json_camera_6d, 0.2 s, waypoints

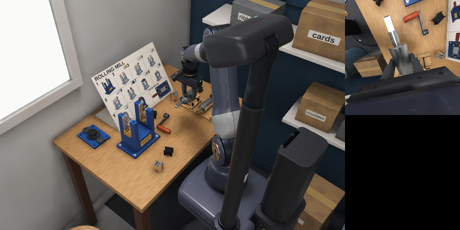R 77 -91 1517, 1 74 68, -77 -42 47, 42. Base. Camera 1171, 0 -73 -68
{"arm": {"position": [0.077, -0.091, 1.517], "rotation": [-0.633, 0.526, -0.568, -0.774, -0.425, 0.469], "gripper": 0.042}, "base": [0.000, 0.000, 0.000]}

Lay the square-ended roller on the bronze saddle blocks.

{"arm": {"position": [-0.003, -0.112, 1.450], "rotation": [-0.629, 0.530, -0.568, -0.777, -0.426, 0.463], "gripper": 0.031}, "base": [0.000, 0.000, 0.000]}
